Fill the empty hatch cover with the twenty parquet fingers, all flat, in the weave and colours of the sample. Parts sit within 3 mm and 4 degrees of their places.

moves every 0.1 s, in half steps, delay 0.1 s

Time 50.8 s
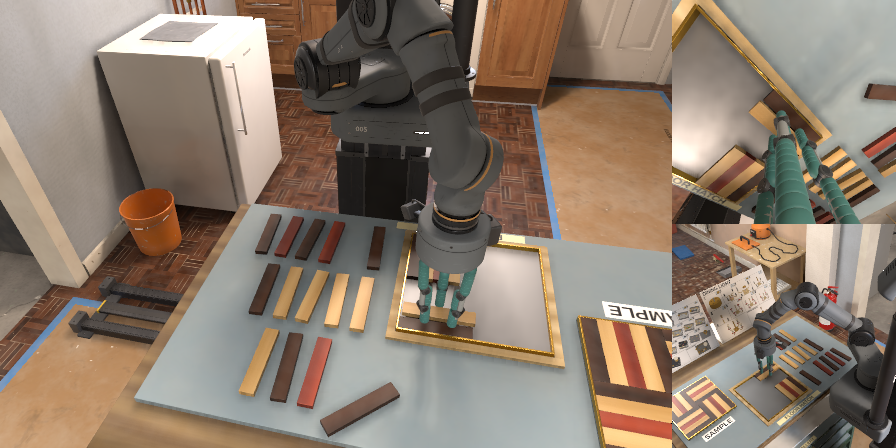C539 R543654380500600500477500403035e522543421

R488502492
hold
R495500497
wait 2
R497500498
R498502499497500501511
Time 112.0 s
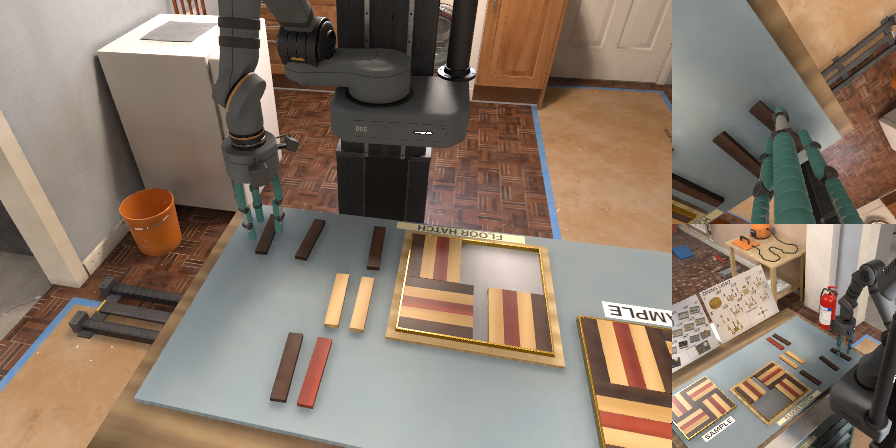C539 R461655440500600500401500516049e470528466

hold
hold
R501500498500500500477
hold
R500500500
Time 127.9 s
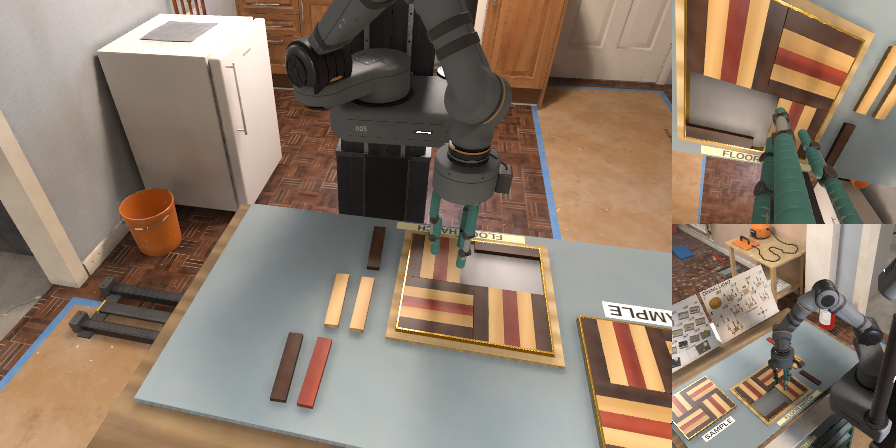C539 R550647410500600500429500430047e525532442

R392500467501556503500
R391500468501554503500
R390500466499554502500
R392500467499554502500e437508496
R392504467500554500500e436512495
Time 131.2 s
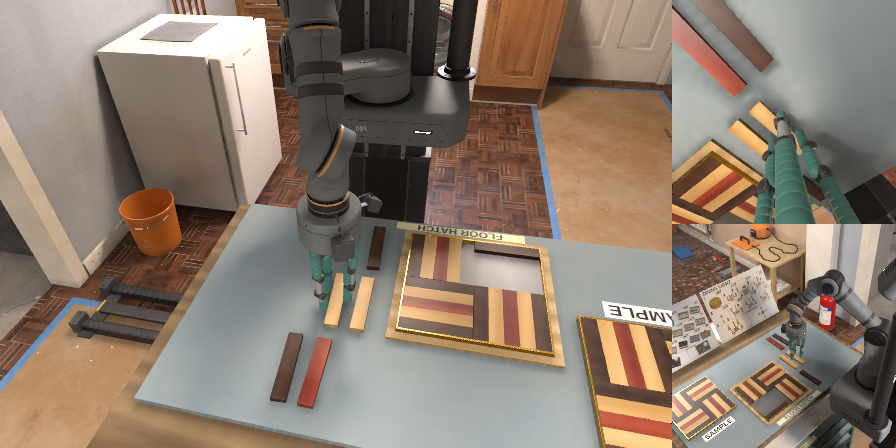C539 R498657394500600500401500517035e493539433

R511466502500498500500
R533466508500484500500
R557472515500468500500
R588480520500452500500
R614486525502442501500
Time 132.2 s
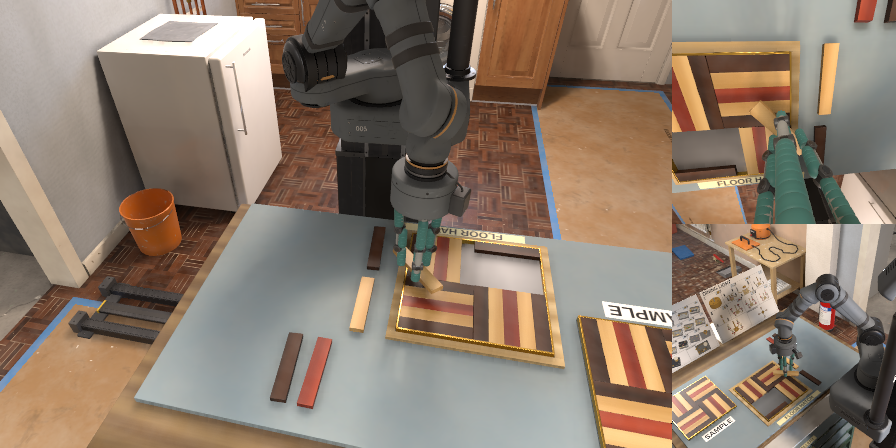C539 R538648404499600500415499448035e517532439

R624500527501438498500e570512507
R623504529501436498500
R616506529501438498500
R593510520501448498500
R559514514501462498500
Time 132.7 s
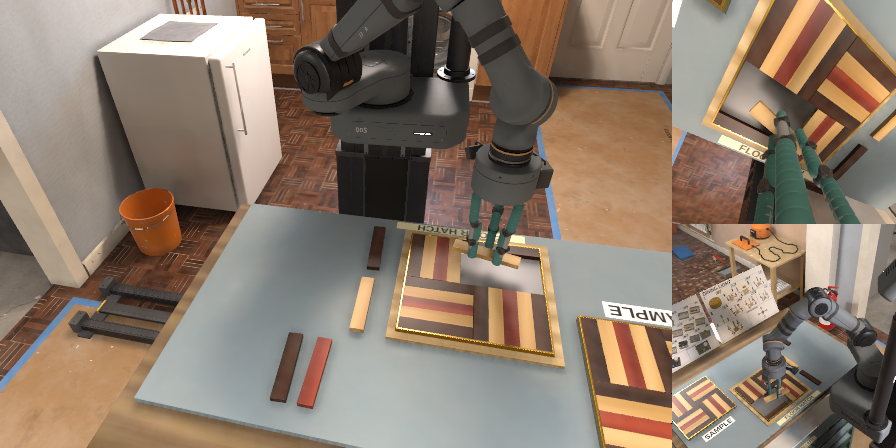C539 R572648412499600500460500408035e538535440

R527508506499480497500
hold
hold
R498500499500500500500
R501502498
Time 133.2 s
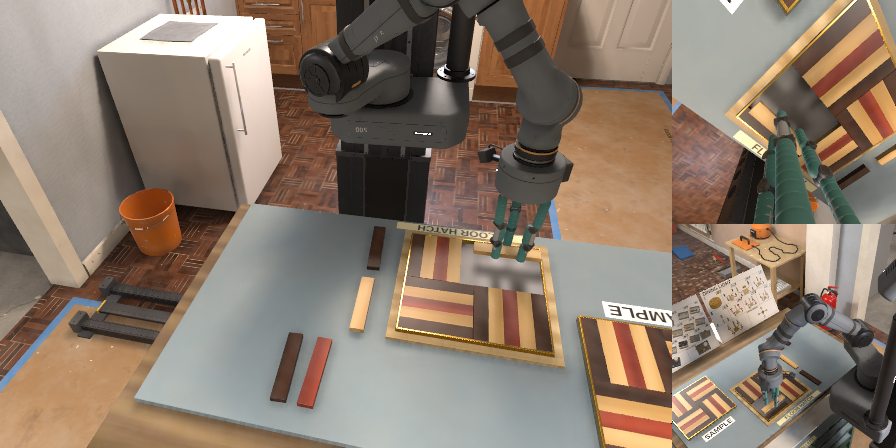C539 R580650414500600500477500403035e543537439

R500512500
R500520500
R500520500
R502514501
R507506505
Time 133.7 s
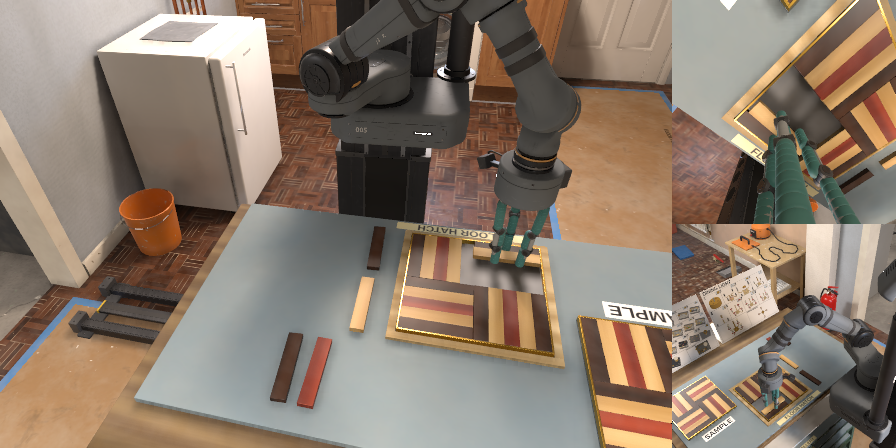C539 R580654414500600500477500403035e545539438

R510502507
R508500506
hold
hold
R502500501
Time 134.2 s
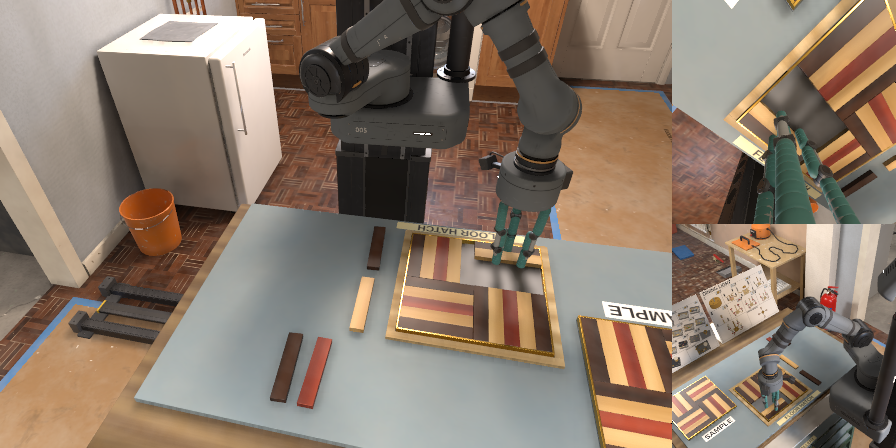C539 R581655415499600500477499403035e546540439

R501500498501500498511
hold
R500500500
hold
R500498500500500500497
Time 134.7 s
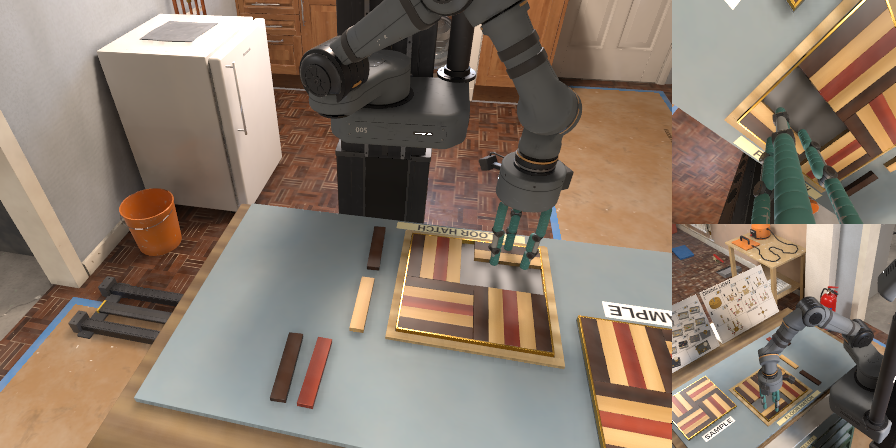C539 R581655415500600500478500403047e546540438

R497484498
R492472494500502500500
R473472486500512500500
R451480476500526500500
R425486461500538500500
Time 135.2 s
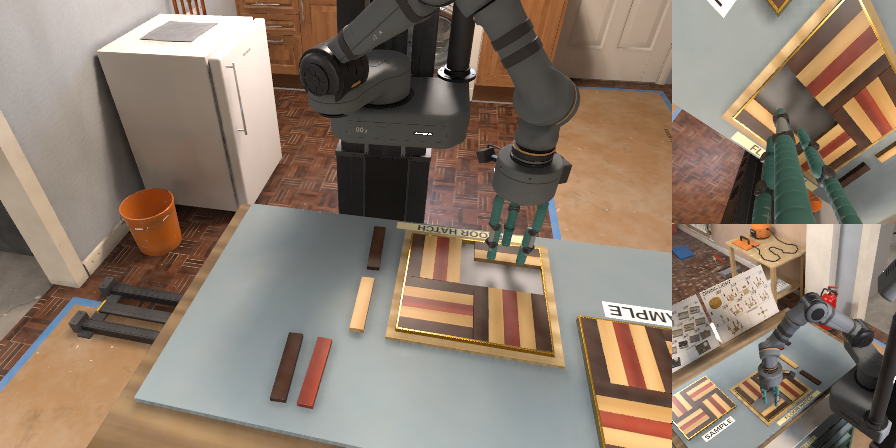C539 R577649412500600500471500404044e542537439

R406490450502546501500
R398496447502548501500
R396500446499550502500
R398500447499550502500
R398498447500550500500
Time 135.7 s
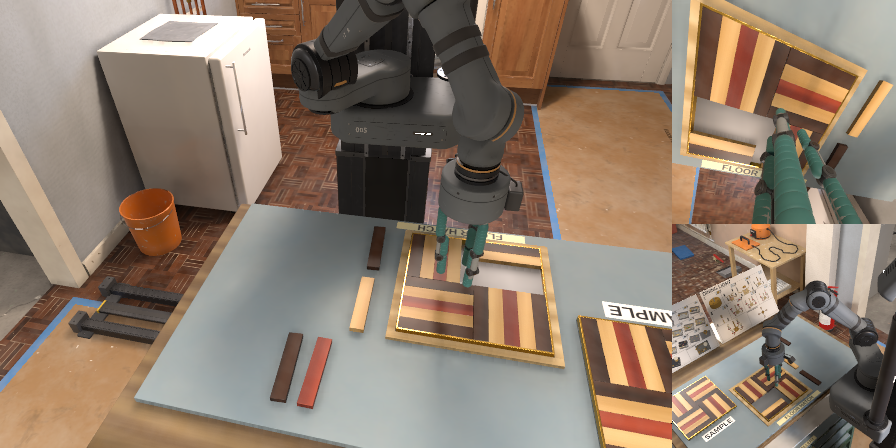C539 R551648398500600500432500426044e526535434

R399500445500550500500e436510483
R398500444499550502500
R398500447499550502500
R398500447499550502500
R398500444499548502500
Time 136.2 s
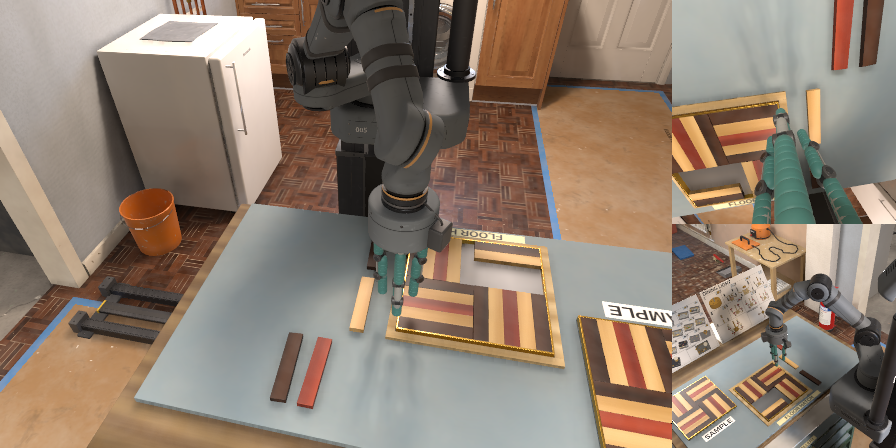C539 R523648383500600501406501466044e509538428

R399502445499548502500
R399504445499550502500
R404506449499548502500
R425508461499540502500
R452510474499530502500
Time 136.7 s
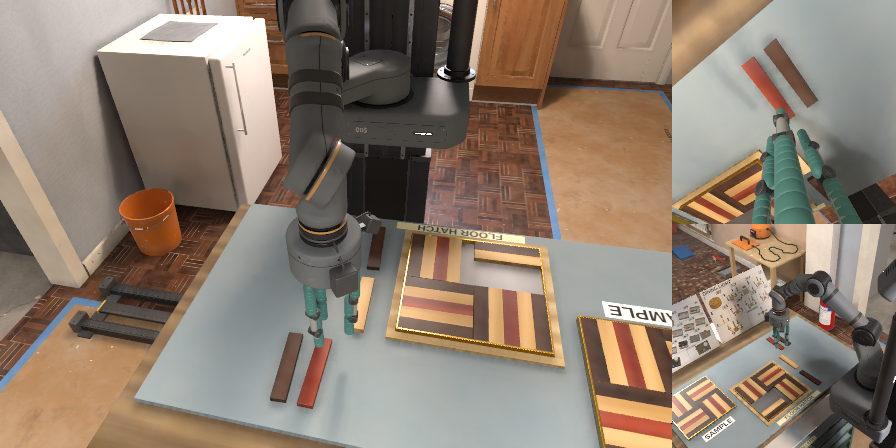C539 R496648368500600501401500512044e495544419

R477506487497516501500
hold
R500498500499500502500
hold
hold
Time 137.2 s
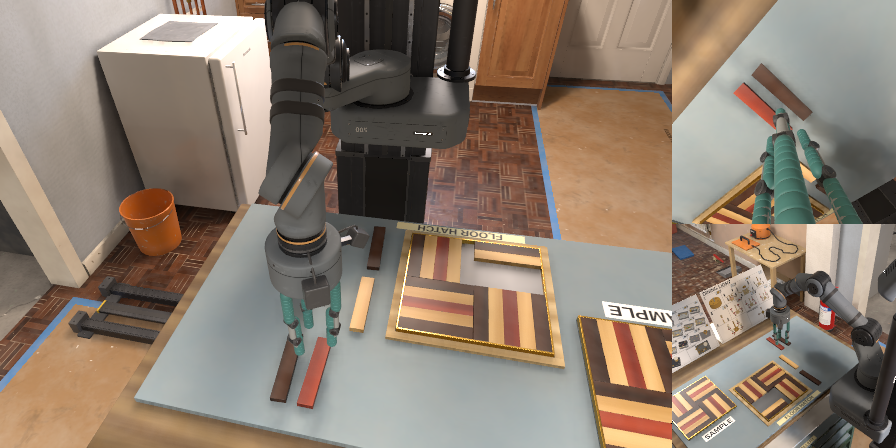C539 R491649366500600500403500523044e491547417

R504518501
R507532500
R506532499
R503524499
R500514500
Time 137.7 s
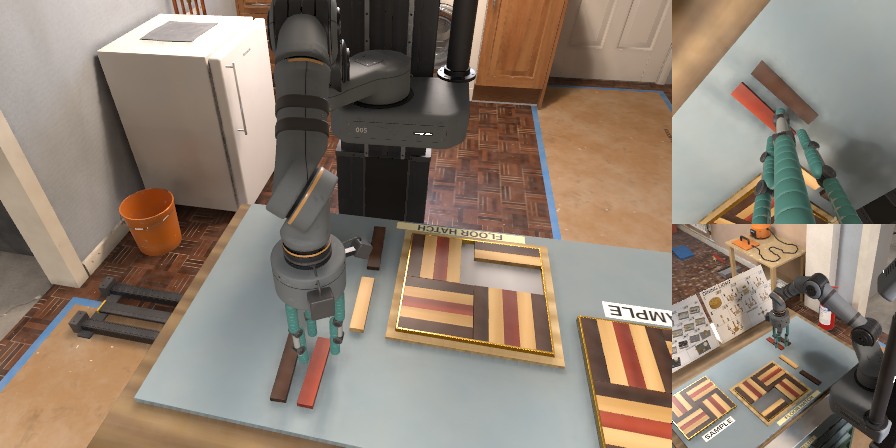C539 R492655366500600500403500522044e492549415

R500506500
hold
hold
R500500500500500500482
hold
hold
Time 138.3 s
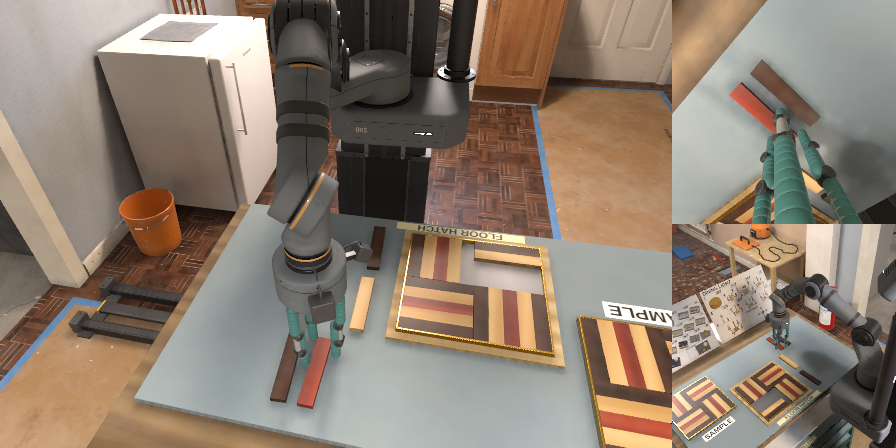C539 R492657366500600500403500523042e492550415

hold
hold
hold
hold
hold
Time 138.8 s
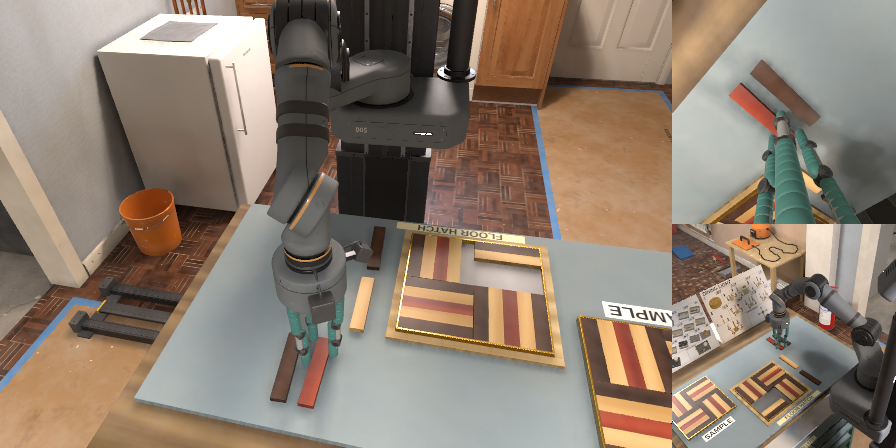C539 R492657366500600500403500523036e492550415

R502482501
R508466506499498502500
R526464515500486500500
R547472527500472500500
R574480541500458500500e535474531
